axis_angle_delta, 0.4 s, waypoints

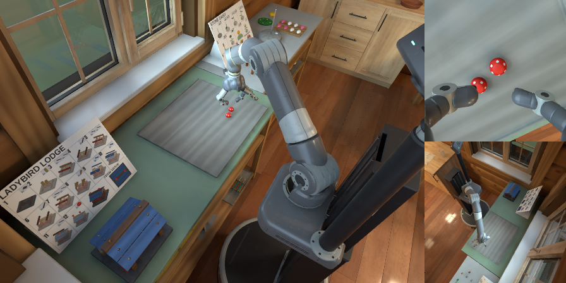R 553 -407 73, -3 -3 -100, -59 -80 4, 40, tips 0 -33 158, 30 124 157, 0 31 160, -30 125 156. Base. Camera 104 614 1025, 31 -58 -75, -85 -52 4

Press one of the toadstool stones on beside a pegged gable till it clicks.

position: 0.2 -1.5 -1.2; rotation: -0.52 -0.44 -0.73 1.2; gripper: 4.0; thumb: 0.0 0.0 0.0; index: 0.0 0.0 0.0; middle: 0.0 0.0 0.0; ring: 0.0 0.0 0.0
base: 0.0 0.0 0.0
